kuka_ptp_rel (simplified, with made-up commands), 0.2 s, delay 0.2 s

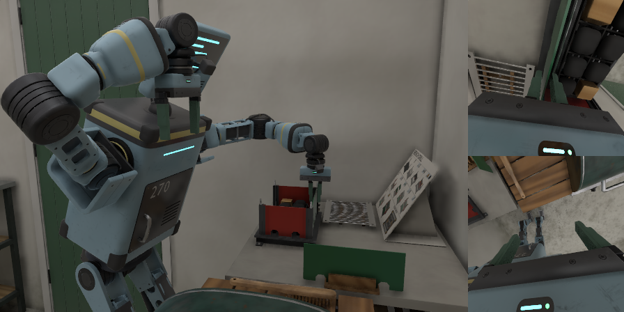R joints 158 54 -89 110 -48 115 -114, 325 -266 441, 0 0 -100, 0 -100 0, 110. L joints 124 67 -110 100 94 -81 -50, 478 409 116, 0 0 -100, -99 -14 0, 18. Torso joints 454. Base. Camera 772 -968 532, -41 90 -18, 91 41 -2

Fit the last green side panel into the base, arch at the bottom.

R: PTP_REL {A1 0.12, A2 0.00, A3 0.08, A4 -0.13, A5 0.03, A6 0.14, A7 -0.04}
L: PTP_REL {A1 3.10, A2 -1.80, A3 -0.61, A4 -0.04, A5 1.93, A6 -1.55, A7 4.21}
